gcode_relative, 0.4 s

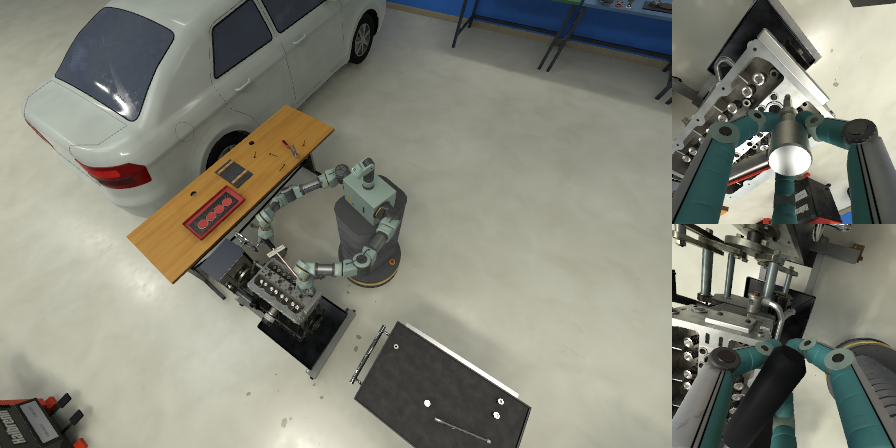R 663 -219 1010, 26 -5 -97, -97 -3 -26, 4, tips 0 -10 146, 9 5 147, -9 5 146. L 650 192 1031, 17 5 -98, -3 100 5, 15, tips 0 21 146, 12 -5 145, -12 -6 145. Base. Camera 702 718 2515, -25 -43 -87, -78 62 -9

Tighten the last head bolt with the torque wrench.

T1 G91 G1 X-1.5 Y-0.4 Z0.9 A0.0 B0.0 C0.0 S0.0
T2 G91 G1 X-1.6 Y-0.4 Z1.1 A0.0 B0.0 C0.0 S25.8
T2 M100 (index) -0.5 -1.1 0.1
M100 (base) -14.6 -3.4 0.0
